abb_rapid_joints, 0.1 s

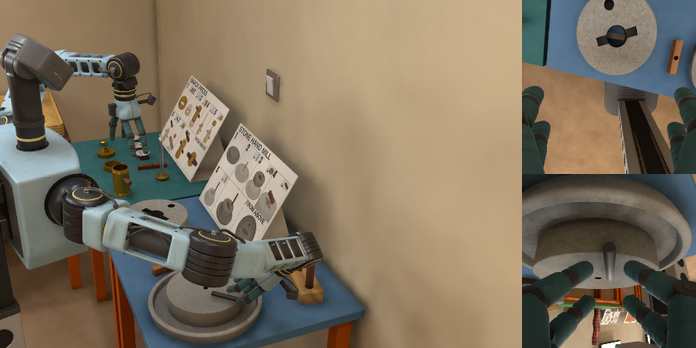R joints 85 66 -107 79 -46 88 -28, 406 -307 99, -38 60 -70, -85 -53 0, 26, tips 19 -21 131, 19 21 131, -19 21 131, -19 -21 131. L joints 127 55 -99 120 -62 98 -25, 368 183 320, 0 0 -100, 0 -100 0, 112, tips 19 66 131, 19 -66 131, -19 -66 131, -19 66 131. Torso joints 676. Base. Camera -311 -1269 1015, 56 70 -45, 79 -61 3
T_ROB_R: MoveAbsJ [84.9,66.0,-106.6,79.0,-45.7,88.1,-28.3], vmax, fine, tool0;
T_ROB_R: g_MoveTo 26.1;
T_ROB_R: Set_thumb [18.6,-21.4,130.8];
T_ROB_R: Set_index [18.6,21.0,131.1];
T_ROB_R: Set_middle [-18.6,21.3,130.9];
T_ROB_R: Set_ring [-18.6,-21.1,131.1];
T_ROB_L: MoveAbsJ [126.6,55.3,-99.4,120.2,-61.7,97.6,-24.8], vmax, fine, tool0;
T_ROB_L: g_MoveTo 111.7;
T_ROB_L: Set_thumb [18.6,66.1,131.0];
T_ROB_L: Set_index [18.6,-66.1,131.1];
T_ROB_L: Set_middle [-18.6,-66.1,131.1];
T_ROB_L: Set_ring [-18.6,66.1,131.0];
Set_torso [676.0];
Set_base [0.0,0.0,0.0];

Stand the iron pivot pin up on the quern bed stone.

T_ROB_R: MoveAbsJ [83.1,65.1,-106.9,77.8,-45.9,86.6,-29.7], vmax, fine, tool0;
T_ROB_R: g_MoveTo 18.2;
T_ROB_R: Set_thumb [18.5,-17.4,130.8];
T_ROB_R: Set_index [18.6,16.0,131.1];
T_ROB_R: Set_middle [-18.6,16.8,130.9];
T_ROB_R: Set_ring [-18.6,-16.1,131.1];
